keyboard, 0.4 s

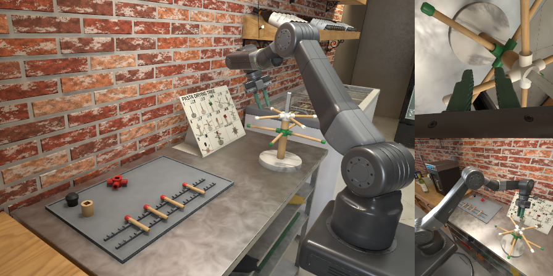R 260 313 1275, 39 92 -7, 91 -38 15, 26. Base. Camera 577, 2 35 94, 100 -5 0

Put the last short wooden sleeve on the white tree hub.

> a91 f14 s63 i3 q1 l2 z28
